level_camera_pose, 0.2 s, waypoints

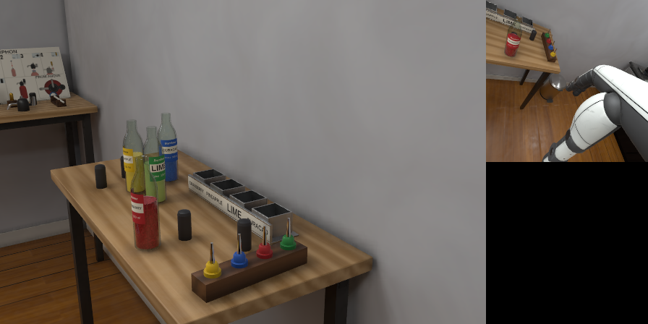R -505 248 724, 0 100 0, 100 0 -6, 136, tips 21 -16 175, 34 148 177, 9 149 178, -15 57 95, -31 54 90. Base. Camera 507, 0 30 95, 100 1 0
R374562431500600500600500494136t500500500i500500500m500500500r500500500l500500500 B500500500

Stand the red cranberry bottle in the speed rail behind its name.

Ri500501500m499500500r501500499l500501496
